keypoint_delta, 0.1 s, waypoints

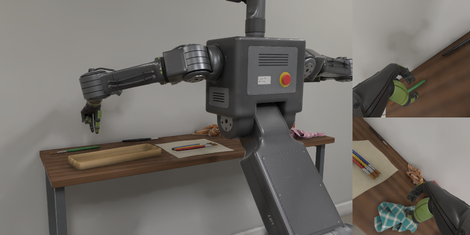R 355 247 1556, 0 100 0, -60 0 80, 25, tips 15 27 124, 24 66 126, 7 67 125, -10 40 66, -21 39 60. L -359 279 1436, 1 100 0, 48 -1 -88, 28, tips 15 -26 124, 24 -68 125, 7 -68 125, -10 -40 66, -21 -39 59. Base. Camera 376, 0 16 99, 100 0 0

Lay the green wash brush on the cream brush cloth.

R501500500503500497498500504t500500500i500500500m500501500r500500500l500500500 L440512494494500504497499496t500500500i500500500m500500500r500500499l499500500 B500500500
